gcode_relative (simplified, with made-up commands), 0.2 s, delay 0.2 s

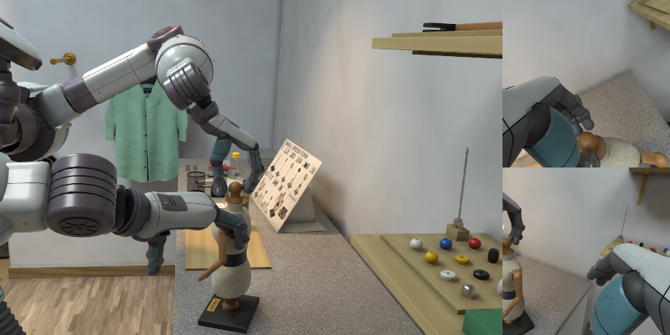R 679 -447 323, 9 52 -85, 88 35 31, 119, tips 21 -14 152, 30 130 154, 6 130 155. L 713 -111 340, -1 -1 -100, -93 -36 1, 36, tips 22 -30 153, 33 -86 155, 9 -86 155. Base. Camera 804 -1164 660, -5 97 -25, 100 7 5

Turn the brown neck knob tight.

T2 G91 G1 X-0.4 Y0.4 Z0.4 A0.1 B-0.1 C22.6 S36.3
